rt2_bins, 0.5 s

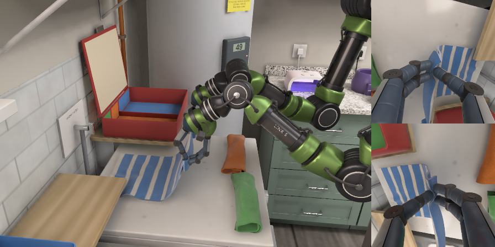R 588 -97 151, 26 -2 -96, -96 4 -26, 0, tips 0 -8 143, 12 8 145, -12 8 145. L 588 97 151, 26 1 -97, 96 3 26, 0, tips 0 8 142, 12 -9 145, -12 -9 144. Base. Camera 501 887 628, 11 -90 -42, -99 -13 1

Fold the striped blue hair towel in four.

0 125 132 176 127 97 124 255 128 128 128 128 128 128 128 128 128 125 131 176 128 95 131 255 128 128 128 128 128 128 128 128 128 128 128 128
